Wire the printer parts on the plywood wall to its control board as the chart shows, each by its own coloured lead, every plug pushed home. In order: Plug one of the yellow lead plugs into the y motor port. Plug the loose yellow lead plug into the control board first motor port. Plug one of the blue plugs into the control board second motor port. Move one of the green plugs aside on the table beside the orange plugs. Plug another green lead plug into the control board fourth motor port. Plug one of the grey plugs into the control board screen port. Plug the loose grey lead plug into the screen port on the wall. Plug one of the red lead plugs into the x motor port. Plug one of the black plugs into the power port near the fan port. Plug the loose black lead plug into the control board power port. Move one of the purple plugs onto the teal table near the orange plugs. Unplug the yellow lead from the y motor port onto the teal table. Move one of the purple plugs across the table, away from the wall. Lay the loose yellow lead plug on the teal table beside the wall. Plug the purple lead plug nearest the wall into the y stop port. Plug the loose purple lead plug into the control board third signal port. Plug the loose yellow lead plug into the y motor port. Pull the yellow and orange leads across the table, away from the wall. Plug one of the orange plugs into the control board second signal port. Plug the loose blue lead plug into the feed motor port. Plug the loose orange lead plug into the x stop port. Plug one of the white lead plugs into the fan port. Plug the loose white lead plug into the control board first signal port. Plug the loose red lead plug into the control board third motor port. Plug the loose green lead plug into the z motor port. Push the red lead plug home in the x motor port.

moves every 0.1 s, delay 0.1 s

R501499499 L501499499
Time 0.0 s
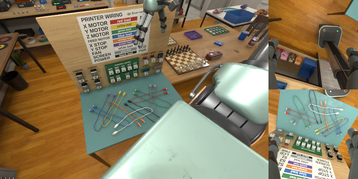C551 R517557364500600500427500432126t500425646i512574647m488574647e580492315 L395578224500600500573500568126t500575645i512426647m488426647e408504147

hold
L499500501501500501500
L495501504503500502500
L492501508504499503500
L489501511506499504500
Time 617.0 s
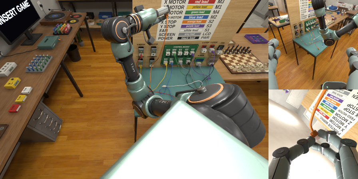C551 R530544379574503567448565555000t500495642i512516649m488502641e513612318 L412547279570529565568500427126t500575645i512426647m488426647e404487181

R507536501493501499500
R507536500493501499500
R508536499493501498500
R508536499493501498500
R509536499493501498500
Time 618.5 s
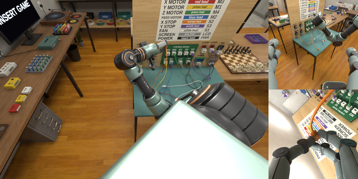C551 R536577380576513564453578541000t500495642i512516649m488502641e539624308 L412547279570529565568500427126t500575645i512426647m488426647e404487181

hold
hold
hold
hold
hold
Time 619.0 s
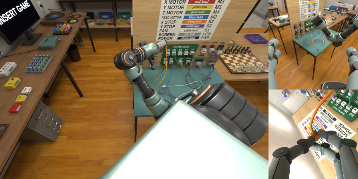C551 R536577380576512564453578541000t500495642i512516649m488502641e538624307 L412547279570529565568500427126t500575645i512426647m488426647e404487181

hold
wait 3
B498496498
B493488495
B485477490
B478466485
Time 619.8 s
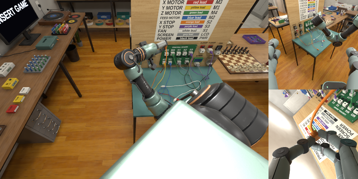C551 R537577380576512564454578541000t500495642i512516649m488502641e539624308 L412547279570528565568500427126t500575645i512426647m488426647e405487181

B473456480
B469449477
B466446476
B465444475
B466446476
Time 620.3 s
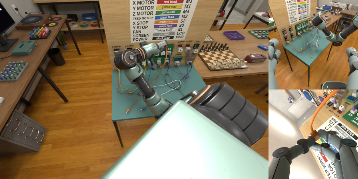C551 R536577379576513563453578541000t500495642i512516649m488502641e534623307 L412547279570529565568500427126t500575645i512426647m488426647e401487179

B468449477
B471454479
B477462483
B482470486
B489482491
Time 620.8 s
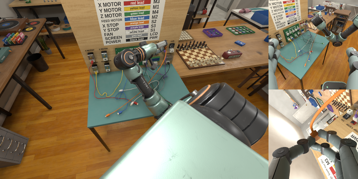C551 R536578380576513564453578541000t500495642i512516649m488502641e534624307 L412546279570529565568500427126t500575645i512426647m488426647e401487180

hold
hold
hold
hold
hold
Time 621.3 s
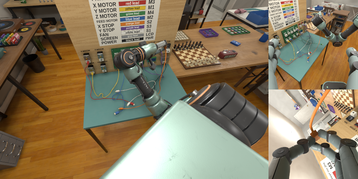C551 R536577380576512564453578541000t500495642i512516649m488502641e539624308 L412547279570529565568500427126t500575645i512426647m488426647e405488182

hold
hold
hold
hold
hold
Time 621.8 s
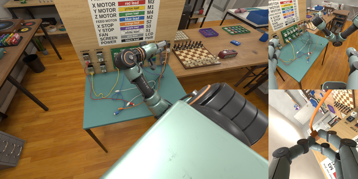C551 R536577380576513564453578541000t500495642i512516649m488502641e538624307 L412547279570529565568500427126t500575645i512426647m488426647e404487181

hold
hold
hold
hold
hold
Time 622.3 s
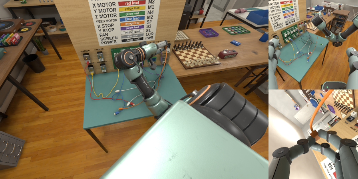C551 R536577380576513564453578541000t500495642i512516649m488502641e538624307 L412547279570529565568500427126t500575645i512426647m488426647e404487181

hold
hold
hold
hold
hold
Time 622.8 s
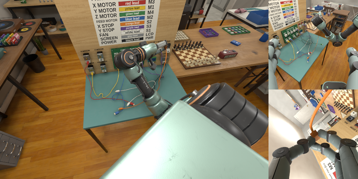C551 R536577380576512564453578541000t500495642i512516649m488502641e538624307 L412547279570529565568500427126t500575645i512426647m488426647e404487181

hold
hold
hold
hold
hold
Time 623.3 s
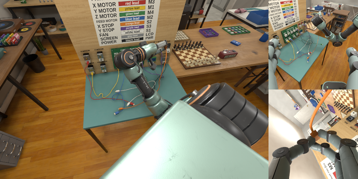C551 R536577380576512564453578541000t500495642i512516649m488502641e538624307 L412547279570529565568500427126t500575645i512426647m488426647e404487181

hold
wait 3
R500501500500499501500
R496511506499496503500
R492522514497492506500
R487533522494488510500
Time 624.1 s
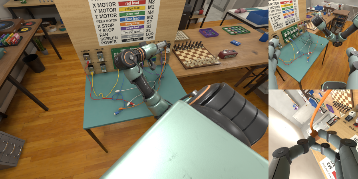C551 R535579381574514565451578539000t500495642i512516649m488502641e539624307 L412547279570529565568500427126t500575645i512426647m488426647e404487181

R483540527493486513500
R481542529491487514500
R481543531490487515500
R481541533489488516500
R482539534488489517500
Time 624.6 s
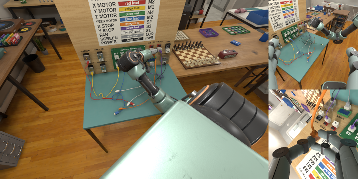C551 R525600395553538576429568516000t500496642i512516649m488502641e548621312 L412547279570529565568500427126t500575645i512426647m488426647e404487181

R482538537487490519500
R482537539487491521500
R483536540487492525500
R484535542488495530500
R487532542490499534500
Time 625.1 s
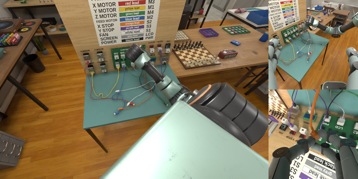C551 R515622415522567570409539491000t500496642i512516649m488502641e557612324 L412547279570529565568500427126t500575645i512426647m488426647e404487181

R489530542491503537500
R491525538493507538500
R493522535495510539500
R495516526497509532500
R498510519498508524500
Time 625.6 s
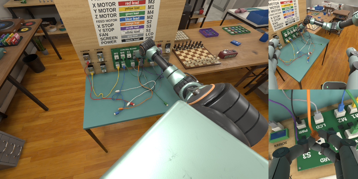C551 R508638435479577560403476498000t500496642i512516649m488502641e560602332 L412547279570529565568500427126t500575645i512426647m488426647e404487181

R499503509500505513500
hold
hold
hold
R501499499500500500500
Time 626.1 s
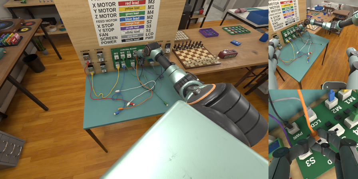C551 R507641441467572561411454506000t500496642i512516649m488502641e561601333 L412547279570529565568500427126t500575645i512426647m488426647e404487181

hold
R500499501500499501500
R499498504499498502500
R499498506499497503500
R499498506
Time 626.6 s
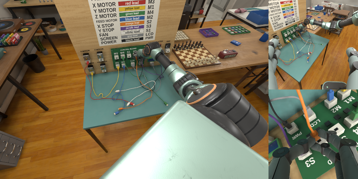C551 R507641443464572559412453505000t500496642i512516649m488502641e560601334 L412547279570529565568500427126t500575645i512426647m488426647e404487181

R499499505499499501500
R499499505
R499498504
R499498504
R499499506
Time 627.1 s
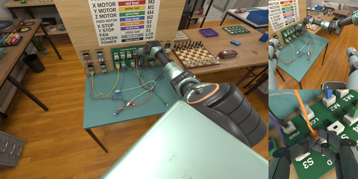C551 R506641445462572558413452504000t500496642i512516649m488502641e556599337 L412547279570529565568500427126t500575645i512426647m488426647e404487181

R499500507
R498501509
R498501511
R498501511
R499501508
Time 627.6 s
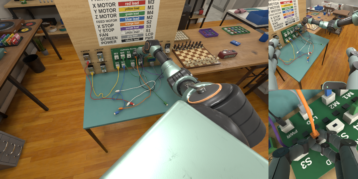C551 R505641448462573557413451504000t500496642i512516649m488500640e552598339 L412547279570529565568500427126t500575645i512426647m488426647e404487183

R500500509m500495499
Rm500492499
R501500507m500490498
R502500504m500489498
R503501502m500489496
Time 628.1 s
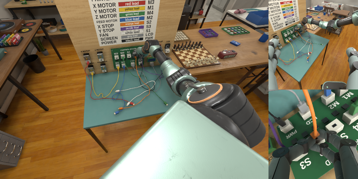C551 R505640449462572558413452504000t500496642i512516649m488498640e551597340 L412547279570529565568500427126t500575645i512426647m488426647e404488183

Rm500488495
hold
hold
hold
R502499499
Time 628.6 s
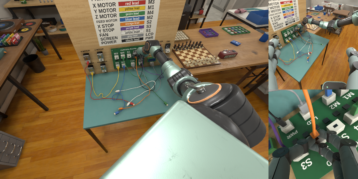C551 R506641448462572558413452504000t500495642i512516649m488497641e553598339 L412547279570529565568500427126t500575645i512426647m488426647e404487182

R503499496
R503498493
R502497491
R502497491
R502497493
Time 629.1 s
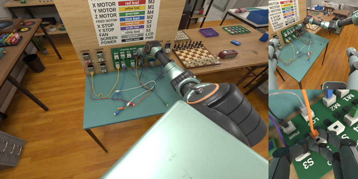C551 R506641444462572558413452504000t500495642i512516649m488497641e557599336 L412547279570529565568500427126t500575645i512426647m488426647e404487181

R501498495
hold
R500499499
hold
hold
